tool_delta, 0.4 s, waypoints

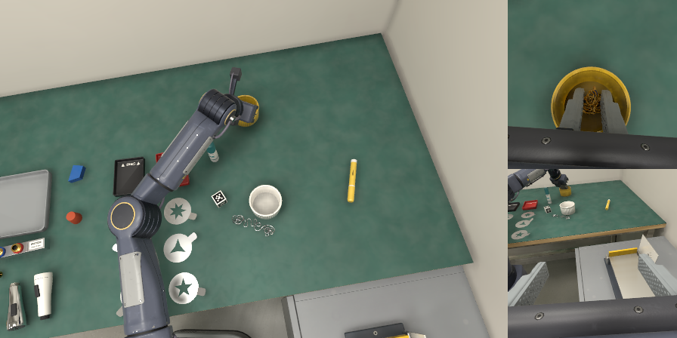R 143 635 -389, -3 36 93, 100 -4 4, 110. L -71 842 535, 22 83 52, 92 0 -40, 20. Camera 880, -5 93 37, 100 5 0

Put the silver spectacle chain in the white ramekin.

R500500500500500500500 L515502468500500500507
